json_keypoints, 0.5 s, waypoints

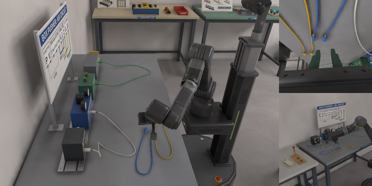R 448 366 78, 7 -64 -76, 100 9 1, 29. Base. Camera 559 1241 791, -7 -84 -53, -100 6 3
{"arm": {"points": [440.4, 442.9, 169.8, 424.0, 363.6, 78.0, 472.4, 368.2, 78.2]}, "base": [0.0, 0.0, 0.000]}

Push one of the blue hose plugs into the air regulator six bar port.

{"arm": {"points": [452.5, 426.0, 135.5, 427.5, 348.7, 43.9, 476.0, 348.3, 43.8]}, "base": [-0.1, 0.0, 0.000]}
